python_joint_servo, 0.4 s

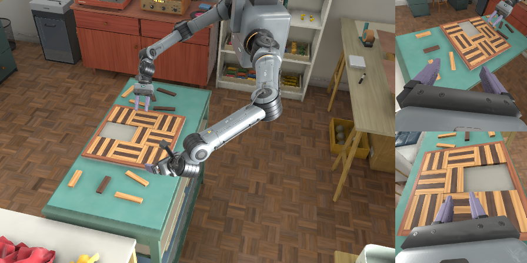R joints 51 22 -66 78 -44 -4 -135, 560 68 97, 20 76 -61, 97 -25 1, 38. L joints 95 80 -114 66 -45 59 -146, 499 548 215, 41 -71 -57, -87 -50 0, 94. Torso joints 466. Base. Camera 533 1510 1234, -13 -73 -67, -99 15 4
right.servo_j([0.887, 0.390, -1.143, 1.368, -0.774, -0.069, -2.354])
right.gripper.move(0.038)
left.servo_j([1.651, 1.394, -1.989, 1.147, -0.783, 1.038, -2.543])
left.gripper.move(0.094)
torso.move(0.466)
base.move(0.000, 0.000, 0.000)

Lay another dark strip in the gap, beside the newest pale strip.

right.servo_j([0.876, 0.578, -1.114, 1.412, -0.880, 0.159, -2.488])
left.servo_j([1.647, 1.394, -1.988, 1.148, -0.778, 1.038, -2.541])
torso.move(0.467)
